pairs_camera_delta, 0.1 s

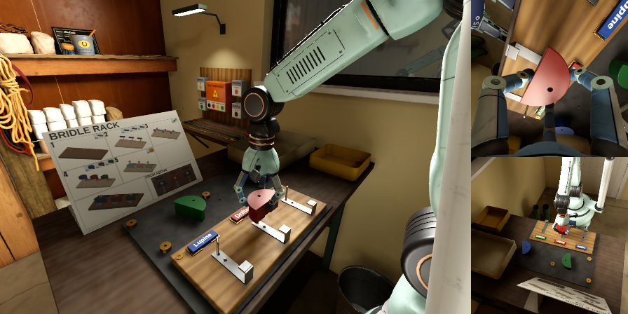R 63 112 574, 1 92 39, -72 -26 64, 54, tips 0 -36 146, 30 17 146, -30 17 146. Base. Camera 446, 0 -91 -41

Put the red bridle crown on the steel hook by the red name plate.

position x=-1 y=+1 z=+1 grip=-15 thumb thumb_x=+0 thumb_y=+12 thumb_z=-3 index index_x=-12 index_y=-11 index_z=-4 middle middle_x=+12 middle_y=-11 middle_z=-4 | base forward=+0 left=+0 turn_left=+0.0
